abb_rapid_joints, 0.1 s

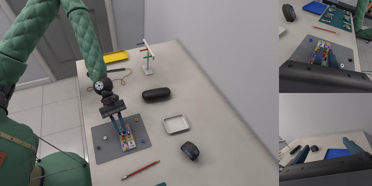R joints 31 36 10 122 -112 70 1, 753 -376 236, 82 56 -15, 55 -83 -11, 110. L joints -47 135 37 137 -16 -4 -65, 587 48 57, 27 -80 -53, -95 -31 0, 18. Torso joints 485. Camera 632 -257 710, 8 60 -80, 99 -14 -1
T_ROB_R: MoveAbsJ [31.3,36.4,10.1,122.3,-112.0,70.0,0.9], vmax, fine, tool0;
T_ROB_R: g_MoveTo 110.0;
T_ROB_L: MoveAbsJ [-47.2,134.6,36.9,136.6,-16.2,-3.5,-64.6], vmax, fine, tool0;
T_ROB_L: g_MoveTo 18.0;
Set_torso [485.3];

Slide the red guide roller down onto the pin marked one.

T_ROB_L: MoveAbsJ [-50.0,135.6,37.7,136.1,-16.9,-5.2,-65.0], vmax, fine, tool0;
